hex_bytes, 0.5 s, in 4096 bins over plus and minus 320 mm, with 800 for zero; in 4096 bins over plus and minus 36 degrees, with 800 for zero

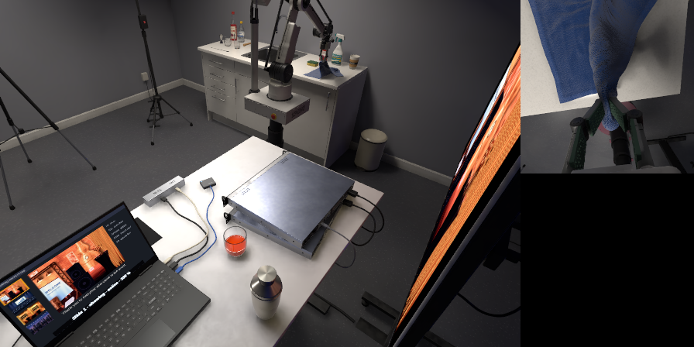R 533 801 2547, 1 100 0, 78 -1 -62, 6. Base. Camera 927, 1 62 79, 100 -1 0

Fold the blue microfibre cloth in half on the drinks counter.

7E4670914800800800F35800800800
